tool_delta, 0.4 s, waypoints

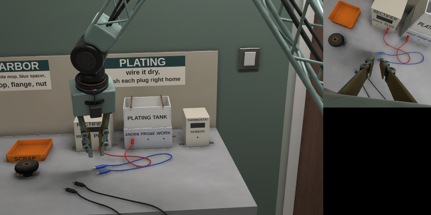R -218 481 1048, -9 94 32, 96 -1 28, 24. Base. Camera 584, -1 32 95, 100 2 0

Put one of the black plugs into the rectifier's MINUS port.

R424410478507500482500 B500500500
